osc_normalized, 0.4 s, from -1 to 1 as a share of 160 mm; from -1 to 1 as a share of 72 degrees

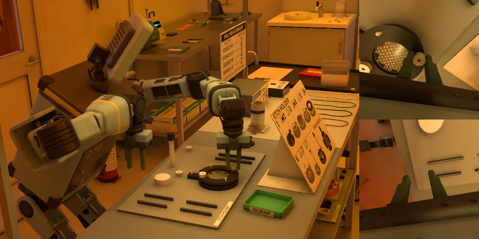R 355 -159 116, 1 0 -100, 100 10 1, 38. L 612 59 58, 0 -1 -100, 92 39 0, 23. Base. Camera 1175 -1488 832, -42 84 -34, 90 43 -5

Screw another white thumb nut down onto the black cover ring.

[0.000, 0.000, 0.000, 0.000, 0.000, 0.000, 0.31, -0.002, 0.001, -0.004, 0.007, -0.004, -0.608, 0.65, 0.000, 0.000, 0.000]
